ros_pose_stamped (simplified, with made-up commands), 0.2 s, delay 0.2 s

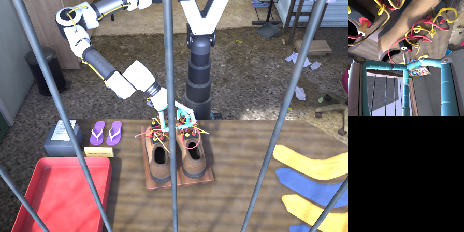R 554 -146 967, 35 61 -71, -44 78 45, 0, tips 0 -4 166, 6 3 168, -5 4 168. Base. Camera 1298 -304 1835, -69 8 -72, 14 99 -2
pose: {position: {x: 0.5538, y: -0.1459, z: 0.9672}, orientation: {x: -0.162, y: 0.910, z: 0.293, w: 0.245}}
gripper: {position: 0.0000}
thumb: {thumb_x: 0.0000, thumb_y: -0.0040, thumb_z: 0.1664}
index: {index_x: 0.0055, index_y: 0.0033, index_z: 0.1682}
middle: {middle_x: -0.0053, middle_y: 0.0036, middle_z: 0.1678}
base: {forward: 0.0000, left: 0.0000, turn_left: 0.000}

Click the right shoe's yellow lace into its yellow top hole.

pose: {position: {x: 0.5545, y: -0.1418, z: 0.9533}, orientation: {x: -0.162, y: 0.910, z: 0.293, w: 0.245}}
gripper: {position: 0.0273}
thumb: {thumb_x: 0.0000, thumb_y: 0.0152, thumb_z: 0.1524}
index: {index_x: -0.0204, index_y: -0.0122, index_z: 0.1478}
middle: {middle_x: 0.0193, middle_y: -0.0114, middle_z: 0.1483}
